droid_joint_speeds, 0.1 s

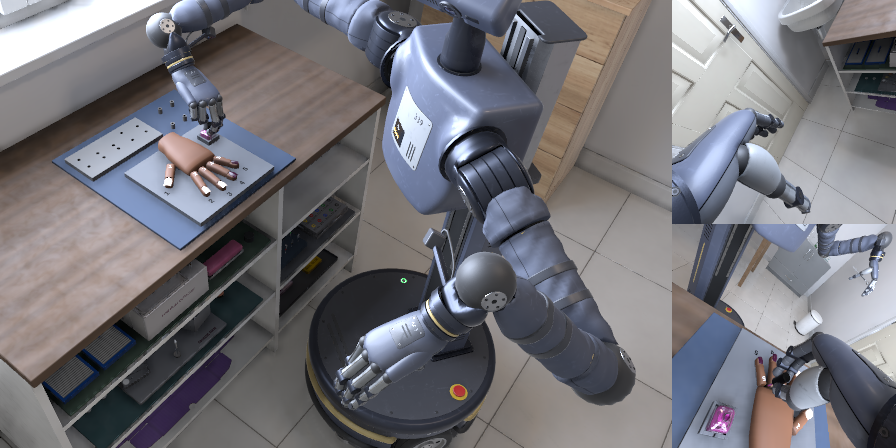R joints 100 63 -109 88 140 -83 -102, 457 -289 110, -2 15 -99, -47 87 14, 6, tips 14 36 125, 24 56 125, 6 56 125, -10 43 56, -22 42 51. L joints -27 67 67 127 83 -97 15, 350 458 232, 0 0 -100, -100 0 0, 96, tips 15 12 123, 21 -106 124, 4 -106 125, -13 -107 122, -28 -104 102. Torso joints 579. Base. Camera 622 866 1032, -27 -63 -73, -95 31 8

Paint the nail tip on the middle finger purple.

[-0.04, -0.35, 0.07, 0.24, -0.03, 0.37, 0.39, 1.00, 0.009, 0.007, 0.000, 0.000, 0.000, 0.000, 0.000, 0.000, 0.000, 0.000, 0.000, 0.000, 0.000, 0.000, 0.000, 0.00, -0.01, 0.00, 0.00, 0.00, 0.00, -0.01, 0.00, 0.000, 0.000, 0.000, 0.000, 0.000, 0.000, 0.000, 0.000, 0.000, 0.000, 0.000, 0.000, 0.000, 0.000, 0.000, 0.002, 0.000, 0.000, 0.00]
